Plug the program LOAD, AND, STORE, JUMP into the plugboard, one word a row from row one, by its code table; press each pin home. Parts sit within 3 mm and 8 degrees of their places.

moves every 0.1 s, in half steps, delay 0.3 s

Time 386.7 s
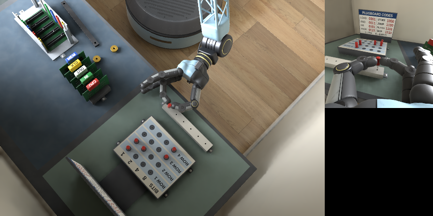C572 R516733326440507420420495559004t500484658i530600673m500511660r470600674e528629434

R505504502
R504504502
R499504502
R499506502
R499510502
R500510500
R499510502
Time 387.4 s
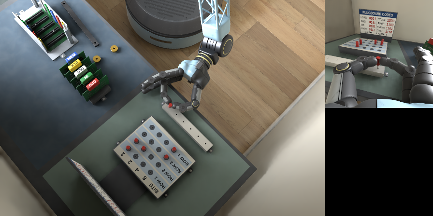C572 R516733327440507420420495559004t500484658i530600673m500511660r470600674e529629434

hold
hold
R500500500
hold
Rt500502499m500495497
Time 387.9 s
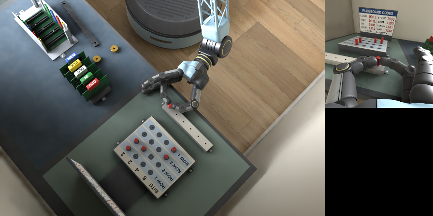C572 R516736327440507420420495559004t500484658i530600673m500511660r470600674e529631433

Rt500501500m500498499
Rt500499500m500501500
hold
Rt500498500m500502500
Rt500497500i500509495m500505500r500509495
Rt500494500i500514492m500508500r500516490
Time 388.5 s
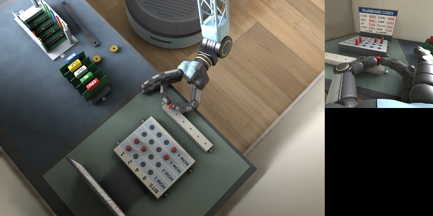C572 R516736327440507420420495559005t500483658i530600673m500511660r470600674e529631433

Rt500492500i500515491m500509500r500516489
Rt500495500i500513491m500507500r500514490
Ri500511492r500510492
Ri500509493r500507494
Rr500503497
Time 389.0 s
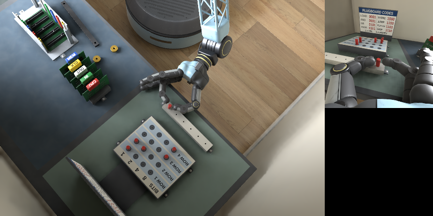C572 R516736327440507420420495559019t500477658i530614665m500520660r470615665e529631433

Rr500505496
Rr500505496
Ri500501499
hold
R500498500
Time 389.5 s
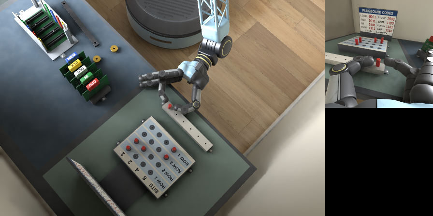C572 R516736327440507420420495559024t500475658i530624658m500522660r470623659e529631433

R500490500
R500480500
R499466502
R500458500
R499460493509494495500
R498472486517488490500
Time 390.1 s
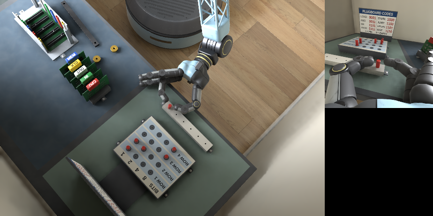C572 R516734327440507420420495559024t500475658i530625657m500522660r470623658e529630434

R497472483525482487500
R500474485531480485500
R501468492532478486500
R501466498534478487500
R500466504534478487500
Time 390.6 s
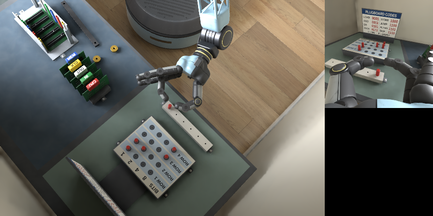C572 R516726325447518417415493553024t500475658i530625657m500522660r470623658e524617440

R500462509533478489500
R499462517535480491500
R499462522534482493500
R497468521527484494500
R495476515519488495500
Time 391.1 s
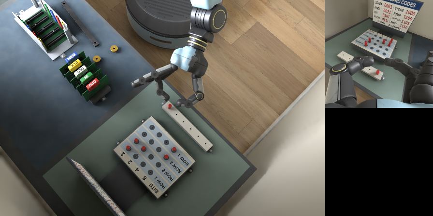C572 R517719324466546418406491534024t500475658i530625657m500522660r470623658e516599453

R496488509
R501494503505498498500
hold
hold
Rt500499500
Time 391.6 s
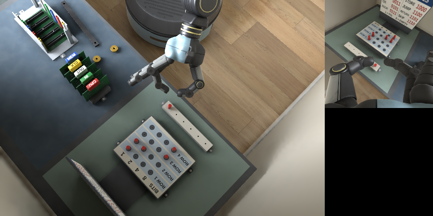C572 R517712329477563426403489521024t500475658i530625657m500523660r470623658e517588462

Rt500492507m500508507
Rt500474518m500529518
Rt500450520m500546519
Rt500444512m500553511
Rt500459503m500537502
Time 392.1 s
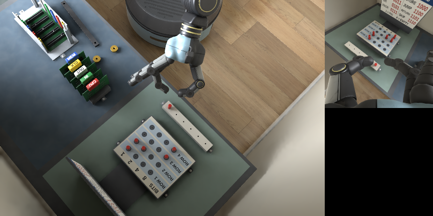C572 R517712329478564427403489520031t500472662i530625657m500527664r470623658e518588463

Rt500473496m500525497
hold
Rm500506499
R500502500t500499499m500498500
R501512498504498500500t500504500m500493500
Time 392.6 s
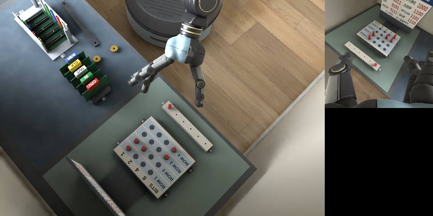C572 R517712329478564427403489520152t500410677i530625657m500589678r470623658e518588463

R499526497512494499500t500508500m500490500
R499534497516492498500t500510500m500490500
R496536498518492499500t500510499m500490499e514516484
R499534497516492498500t500509499m500490499e494520484
R496536498517492497500t500507500m500490500e463524484
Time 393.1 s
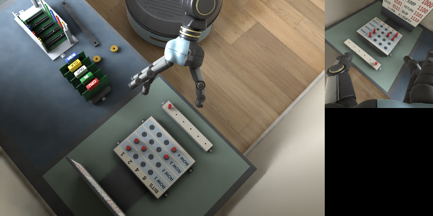C572 R517716328480568429402489517144t500414677i530625657m500582678r470623658e519589461

R496534498517492497500t500506500m500489500e437528483
R497528501514492498500t500507500m500489500e436526487
R497520503512494499500t500507500m500488500
R498512504t500508499m500489500
Rt500508499m500488500
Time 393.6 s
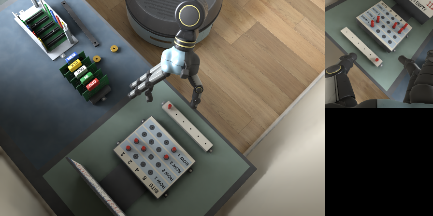C572 R516725328485578439401489509116t500426676i530625657m500565678r470623658e514594457

Rt500509500m500488500
Rt500509500m500488500
R500500500t500509500m500488500
Rt500510500m500488500
Rt500510500m500488500
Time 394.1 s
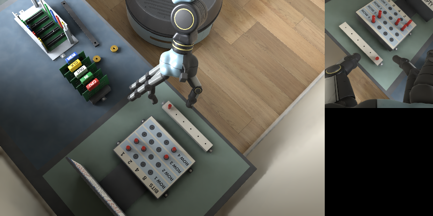C572 R516727329487580442401489507088t500437676i530625657m500548678r470623658e508597456

Rt500509500m500488500
Rt500510500m500488500
Rt500511500m500495500
Rt500512500m500495500
Rt500512500m500497500
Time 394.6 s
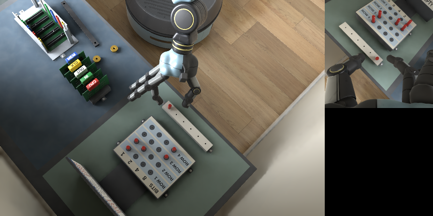C572 R516727329487580442401489507057t500450676i530625657m500531678r470623658e508597456

Rt500512500m500497500
Rt500512500m500498500
Rt500501499m500497499r500501499
Rt500503499i500495504m500493498r500499501
R500500500t500502500i500500501m500500501r500501498
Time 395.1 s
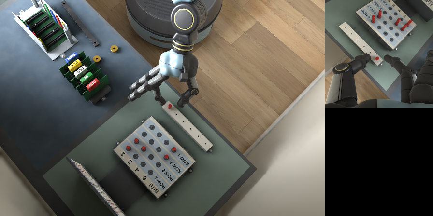C572 R516727329487580442401489507035t500466676i530625657m500524678r470623658e508597456

R500508500t500504500i500501499m500502501
R500518500t500504500
R503530499t500501500m500501500
R503536499t500503499i500499501m500492498r500504497
R500530500t500500501i500501500m500499500r500505495
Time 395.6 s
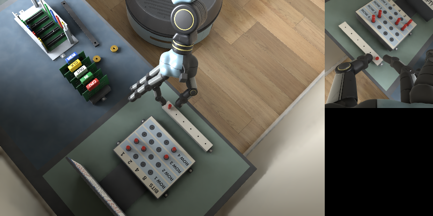C572 R516728329487580442401489507028t500471676i530624657m500522678r470620661e508597456

R497518501t500504500m500496500
Rm500497501
R500502500t500505500
Rt500504500m500495500
Rt500504500i500501499m500495500
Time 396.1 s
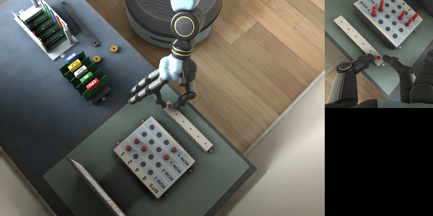C572 R516735329487580442401489507022t500474676i530625657m500519678r470623658e510600453

Rt500504500m500495500
Rt500504500i500501499m500495500
R500498500t500504500m500494500
R502482501t500504499i500501499m500492497r500499501
R501462498t500510496i500498502m500482491r500496503
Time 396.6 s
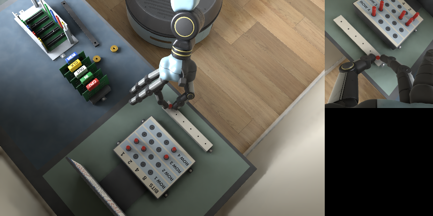C572 R516735328487580442401489507010t500479676i530623658m500513678r470624657e510601453

R497446477t500517492i500494505m500473484r500494505
R494444449t500518492i500491507m500473485r500492506
R491462417t500519492i500491507m500472485r500492506
R490482399i500493505r500492506
R490496395r500492505e480586447
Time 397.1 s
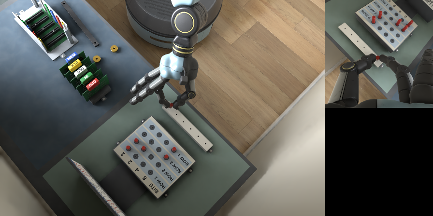C572 R516727326487580442401489507005t500481675i530619662m500510678r470620660e507599455

R491502402i500499501r500492505e494584449
R495510428r500492505e502568461
R498522455e506548472
R499520482r500494504e506522487
R501506494r500494504e504506495
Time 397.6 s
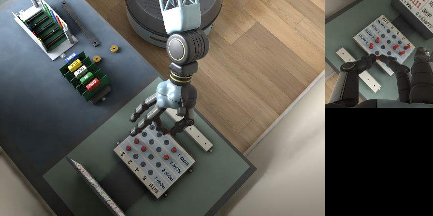C572 R514723301487581443401489507005t500481675i530607671m500510678r470608668e499617445

Rr500494504e502498501
Rr500493504
hold
R497506501
R497510501
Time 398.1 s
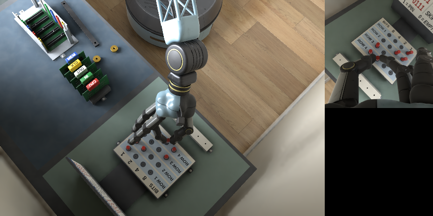C572 R514726298487580442401489507005t500481675i530608670m500510678r470600674e500623441

R497516501
R498516499
R498512499
hold
hold
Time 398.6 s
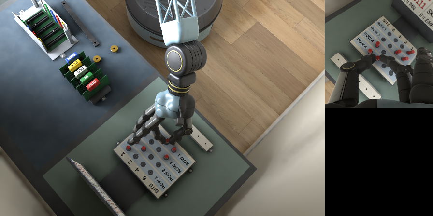C572 R513729298487580442401489507005t500481675i530608670m500510678r470596676e500624441

R497512501t500522490m500467481
R497518503t500532482m500454467r500501499
R497526503t500534481m500452465r500500499
R497524501
R497528501r500499500
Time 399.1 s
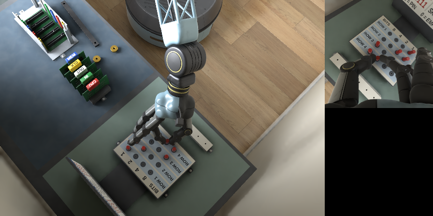C572 R513730298487580441401489507005t500482675i530608670m500510678r470596676e500624440

R497528501
R497522501
R497508501
R497502501
R497498501
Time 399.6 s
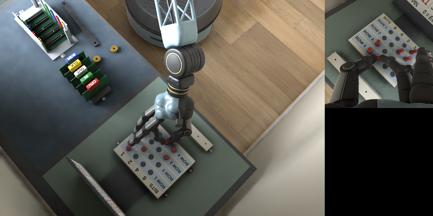C572 R513732298487580441401489507004t500483674i530608670m500510678r470595675e500626440

R497496501
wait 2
R497498501t500517493m500472486
R497500501t500501500m500499500
Rt500499500m500501500
R497498501
R498484499t500500499m500500499
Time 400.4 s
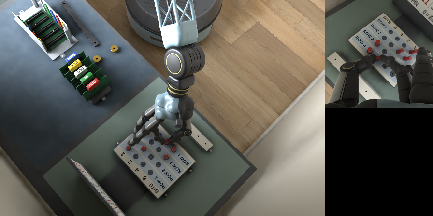C572 R513732298487580442401489507008t500481675i530608670m500512679r470595676e500625440

R499466502t500500499i500501499m500501499r500502499
R502444505t500496499i500502499m500505499r500504498
R503432512t500498500i500506496m500504500r500511495e498456523
R509426530t500494501i500511492m500508501r500515492e501440533
R511426549t500491501m500510500r500520488e499426546
R514438563t500488501i500507494m500512500r500517488e498424549
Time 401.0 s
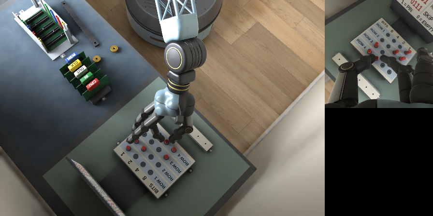C572 R513724299487580442401489507012t500479674i530609669m500514677r470597674e499622442

R513454560t500487501i500506495m500512500r500512491e499432546
R510470551t500487501i500506495m500512501r500507494e502448536
R508480536t500491500r500505496e501466527
R505488519t500496500m500505500e500482515
R501496507e499494506
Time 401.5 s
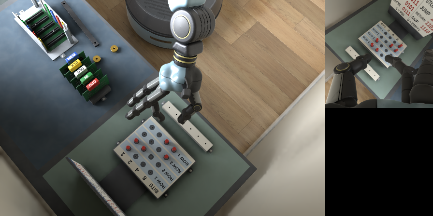C572 R516709311487580441401489507040t500466676i530621660m500529678r470621660e499605453

Rt500502500e498500499
hold
Rt500502500
hold
hold
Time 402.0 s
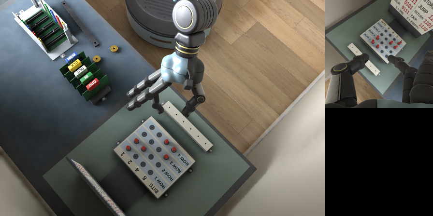C572 R517707315487580442401489507051t500460676i530624658m500535678r470625657e500600456

hold
hold
hold
hold
hold
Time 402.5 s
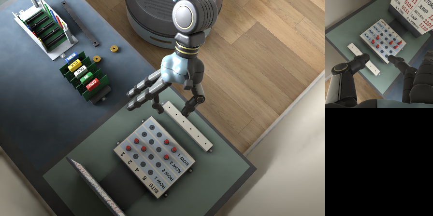C572 R517707315487580442401489507050t500462676i530624658m500535678r470625657e500600456

hold
hold
hold
hold
hold
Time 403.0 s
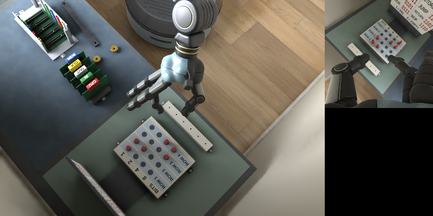C572 R517707315487580442401489507050t500462676i530624658m500535678r470625657e500600456

done
